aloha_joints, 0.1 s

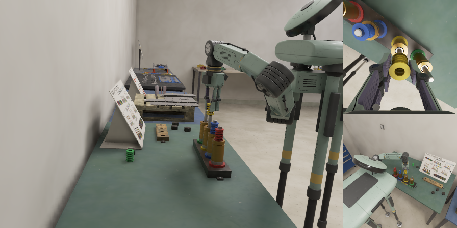R joints -65 113 56 127 -129 -100 -107, 521 -45 224, 0 0 -100, 57 -82 0, 32. Torso joints 606. Base. Camera 806 1280 485, -9 -97 -22, -100 8 5
[-1.138, 1.978, 0.980, 2.209, -2.259, -1.747, -1.870, 0.27, 0.606, 0.000, 0.000, 0.000]

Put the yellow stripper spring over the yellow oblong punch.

[-1.139, 1.952, 1.020, 2.253, -2.219, -1.714, -1.881, 0.00, 0.606, 0.000, 0.000, 0.000]
